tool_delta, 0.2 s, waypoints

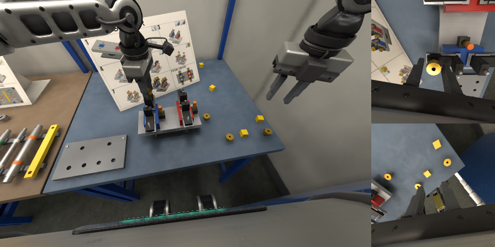R 253 237 259, -1 100 0, 95 1 -32, 34. L -130 289 344, 0 100 0, -6 0 -100, 36. Base. Head -6 54. Camera 423, 0 81 58, 100 0 0

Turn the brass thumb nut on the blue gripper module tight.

R500500500 L500500500500500484464 B500500500 E500499
